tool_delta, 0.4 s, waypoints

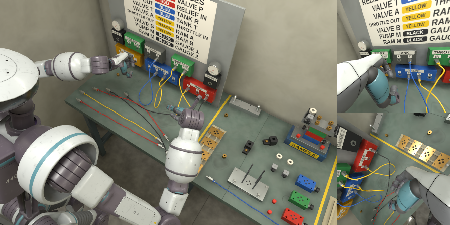R 34 1054 788, -65 34 68, 49 87 4, 30, tips 21 33 153, 33 83 154, 9 83 154. L -185 1049 1063, 45 89 12, -8 18 -98, 15, tips 25 -33 133, 26 -83 135, 8 -55 93. Base. Camera 2067, 1 80 59, 100 -2 0

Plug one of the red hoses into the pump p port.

R474489532503481496501t500500500i500501500m501500500 L469489521497488513499t500500500i500500500m500500500 B500500500
